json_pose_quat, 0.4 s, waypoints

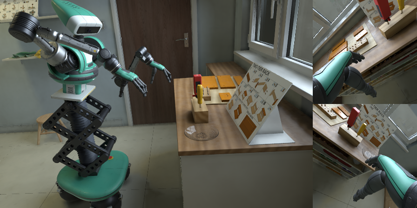R 424 -359 948, 0 0 -100, 100 0 0, 96, tips 15 -12 123, 21 106 124, 4 106 125, -13 107 122, -28 104 102. L 537 42 889, 0 0 -100, -100 0 0, 96, tips 15 12 123, 21 -106 124, 4 -106 125, -13 -107 122, -28 -104 102. Base. Camera 627 -1405 1291, -8 93 -36, 99 5 -9
{"right": {"position": [0.424, -0.359, 0.948], "rotation": [0.000, 0.707, 0.707, 0.000], "gripper": 0.096, "thumb": [0.015, -0.012, 0.123], "index": [0.021, 0.106, 0.124], "middle": [0.004, 0.106, 0.125], "ring": [-0.013, 0.107, 0.122], "little": [-0.028, 0.104, 0.102]}, "left": {"position": [0.537, 0.042, 0.889], "rotation": [0.000, -0.707, 0.707, 0.000], "gripper": 0.096, "thumb": [0.015, 0.012, 0.123], "index": [0.021, -0.106, 0.124], "middle": [0.004, -0.106, 0.125], "ring": [-0.013, -0.107, 0.122], "little": [-0.028, -0.104, 0.102]}, "base": [0.000, 0.000, 0.000]}

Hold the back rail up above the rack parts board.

{"right": {"position": [0.425, -0.359, 0.948]}, "left": {"position": [0.538, 0.042, 0.889]}, "base": [0.046, 0.116, -0.140]}
